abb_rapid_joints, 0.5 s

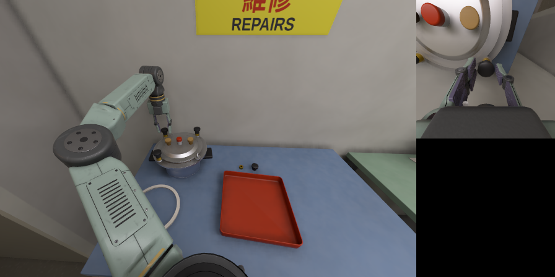R joints -49 109 89 61 74 100 -19, 825 186 180, 0 0 -100, -9 100 0, 40. Torso joints 619. Base. Camera 242 -4 562, 79 -4 -61, -5 -100 0
MoveAbsJ [-49.4,108.7,88.6,61.4,74.0,100.1,-18.7], vmax, fine, tool0;
g_MoveTo 40.0;
Set_torso [618.9];
Set_base [0.0,0.0,0.0];

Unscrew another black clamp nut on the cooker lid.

MoveAbsJ [-49.4,106.6,84.9,61.5,77.6,102.2,45.8], vmax, fine, tool0;
Set_base [-0.1,0.0,0.0];
